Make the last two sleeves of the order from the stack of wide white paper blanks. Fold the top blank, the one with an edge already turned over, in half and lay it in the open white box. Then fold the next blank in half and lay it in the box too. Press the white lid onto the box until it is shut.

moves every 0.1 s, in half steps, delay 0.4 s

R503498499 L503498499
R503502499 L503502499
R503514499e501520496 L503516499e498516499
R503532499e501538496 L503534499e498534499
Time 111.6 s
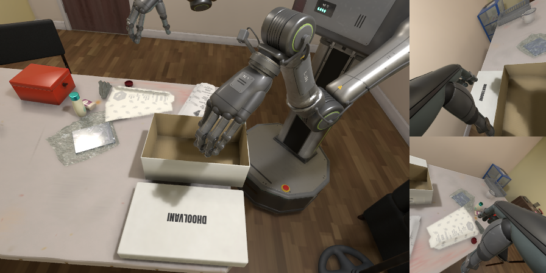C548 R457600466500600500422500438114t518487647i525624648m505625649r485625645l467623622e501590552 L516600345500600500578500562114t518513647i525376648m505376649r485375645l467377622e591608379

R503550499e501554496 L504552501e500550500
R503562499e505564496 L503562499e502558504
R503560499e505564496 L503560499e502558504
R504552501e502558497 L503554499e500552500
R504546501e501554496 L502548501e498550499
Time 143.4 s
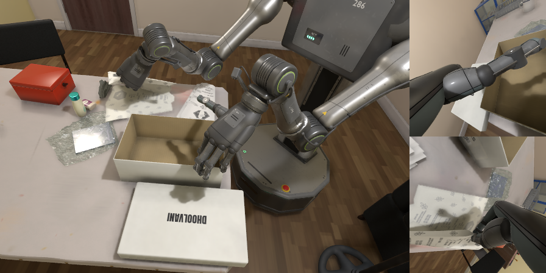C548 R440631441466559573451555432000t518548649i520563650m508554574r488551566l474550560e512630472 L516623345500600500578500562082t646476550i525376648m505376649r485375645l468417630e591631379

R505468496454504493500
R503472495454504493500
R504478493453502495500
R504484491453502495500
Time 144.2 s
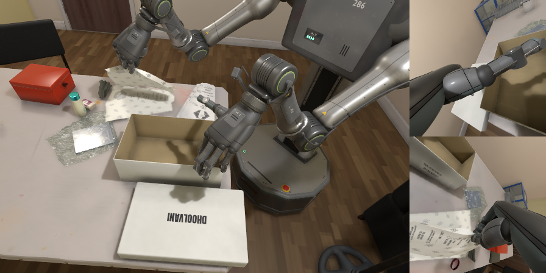C548 R441620438472590533451516415000t519548649i520563650m508554574r488551566l474550560e498622494 L516623345500600500578500562082t646476550i525376648m505376649r485375645l468417630e591631379

R505504486457500495500
R505504489462500496500
R504502493472500498500
hold
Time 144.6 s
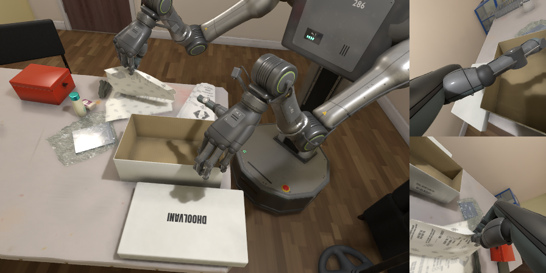C548 R441620435475597508451495413000t519547649i520563650m508554574r488551566l474550560e497622508 L516623345500600500578500562082t646476550i525376648m505376649r485375645l468417630e591631379

hold
hold
R503498499
hold
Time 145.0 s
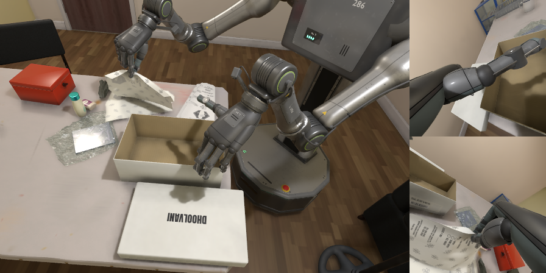C548 R442621432477597489450478416000t519547649i520562650m508554574r488551566l474550560e499624519 L516623345500600500578500562082t646476550i525376648m505376649r485375645l468417630e591631379

R502492501494500498500
R501484506482500498500
R500476510469500496500
R502472516459500496500
R502476518455500496500
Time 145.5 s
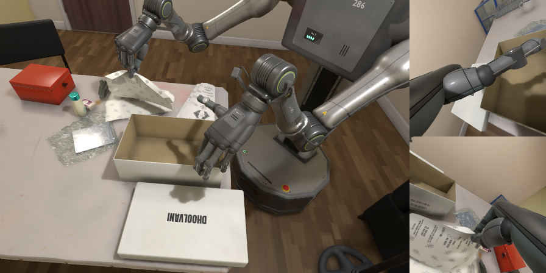C548 R442621432477596487450477416000t519547649i520562650m508554574r488551566l474550560e499625520 L516623345500600500578500562082t646476550i525376648m505376649r485375645l468417630e591631379

R502484518453500497500
R501496520452500496500
R501506520452500496500
R500512522453500495500
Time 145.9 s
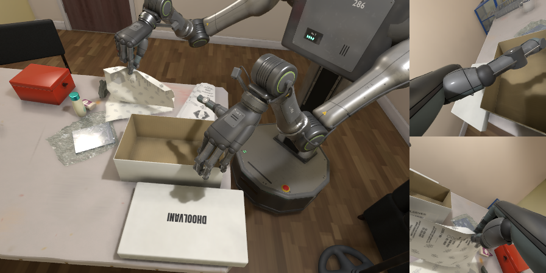C548 R441617433479593470450463422000t519547649i520562650m508554574r488551566l474550560e500623529 L516623345500600500578500562082t646476550i525376648m505376649r485375645l468417630e591631379

R500518524453500495500
R498526528457500495500
R499536533466502496500
R496548541478502500500
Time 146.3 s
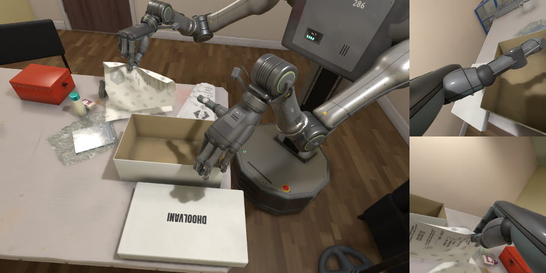C548 R441616435481582445449444435000t519547649i520562650m508554574r488551566l474550560e505624544 L516623345500600500578500562082t646476550i525376648m505376649r485375645l468417630e591631379

R496560545488502499500
R496566548497500501500
R497566544504500501500
R499562538515500503500
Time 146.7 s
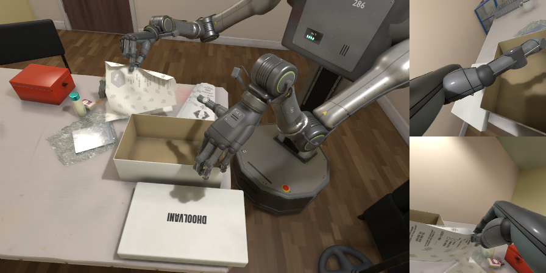C548 R441620439483567428447432449000t519547649i520562650m508554574r488551566l474550560e513628553 L516623345500600500578500562082t646476550i525376648m505376649r485375645l468417630e591631379

R498558532525500502500
R498552525529500503500
R499548523530500501500
R500538517525500502500
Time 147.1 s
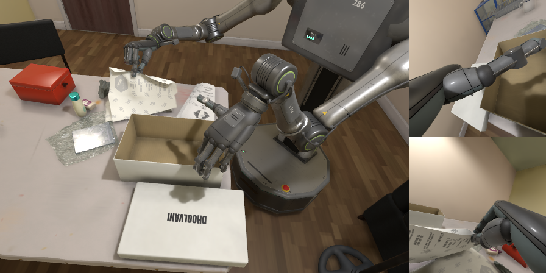C548 R440632447483566427447431450000t519547649i520562650m508554574r488551566l474550560e519631558 L516623345500600500578500562082t646476550i525376648m505376649r485375645l468417630e591631379

hold
R502506504
hold
hold
